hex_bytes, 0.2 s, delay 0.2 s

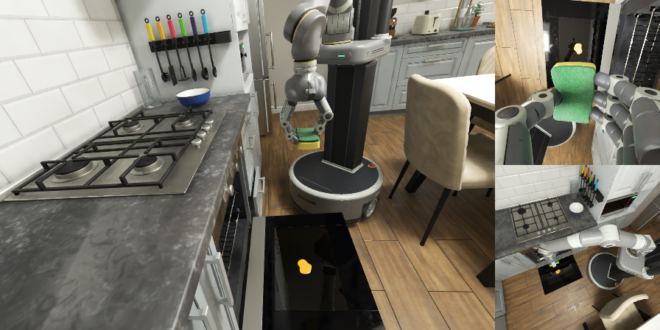R 141 296 663, 0 100 0, -100 0 9, 45, tips 0 -36 176, 30 31 178, 0 32 178, -30 31 178. Camera 1159, -6 51 86, 99 12 0

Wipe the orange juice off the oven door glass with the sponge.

801804926800800800CE6800800800800800800800800800800800800
